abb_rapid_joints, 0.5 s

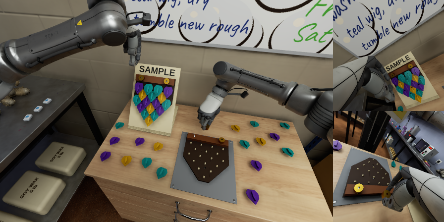R joints 70 38 -68 74 116 -86 -93, 636 -126 78, 0 1 -100, -74 67 0, 9, tips 16 33 134, 17 69 135, 7 48 68, -11 46 61. L joints 74 55 -48 119 61 -97 71, 654 162 362, 0 0 -100, -100 0 0, 5, tips 17 -35 122, 19 -66 124, 7 -47 80, -11 -44 71. Torso joints 730. Base. Camera 139 8 632, 72 7 -69, 9 -100 0
T_ROB_R: MoveAbsJ [70.2,38.1,-67.7,73.6,116.4,-86.2,-93.2], vmax, fine, tool0;
T_ROB_R: g_MoveTo 9.0;
T_ROB_R: Set_thumb [15.8,33.4,133.7];
T_ROB_R: Set_index [17.0,69.2,135.2];
T_ROB_R: Set_middle [7.0,48.0,68.2];
T_ROB_R: Set_ring [-10.7,45.6,60.7];
T_ROB_L: MoveAbsJ [73.8,54.9,-48.2,119.0,60.9,-97.3,71.3], vmax, fine, tool0;
T_ROB_L: g_MoveTo 4.8;
T_ROB_L: Set_thumb [17.2,-35.3,122.3];
T_ROB_L: Set_index [18.7,-65.8,124.1];
T_ROB_L: Set_middle [6.9,-46.8,80.5];
T_ROB_L: Set_ring [-10.7,-43.6,71.1];
Set_torso [729.8];
Set_base [0.0,0.0,0.0];

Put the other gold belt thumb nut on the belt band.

T_ROB_R: MoveAbsJ [72.8,28.8,-69.8,70.8,113.3,-97.5,-108.4], vmax, fine, tool0;
T_ROB_R: g_MoveTo 0.0;
T_ROB_R: Set_thumb [16.7,51.1,128.4];
T_ROB_R: Set_index [19.2,51.8,128.8];
T_ROB_R: Set_middle [7.0,48.1,68.1];
T_ROB_R: Set_ring [-10.7,46.3,60.1];
T_ROB_L: MoveAbsJ [73.9,54.8,-48.1,118.9,61.0,-97.3,71.3], vmax, fine, tool0;
T_ROB_L: g_MoveTo 4.7;
T_ROB_L: Set_thumb [16.9,-34.9,122.3];
T_ROB_L: Set_index [18.6,-65.8,124.1];
T_ROB_L: Set_middle [6.8,-46.8,80.6];
T_ROB_L: Set_ring [-10.6,-43.5,70.9];
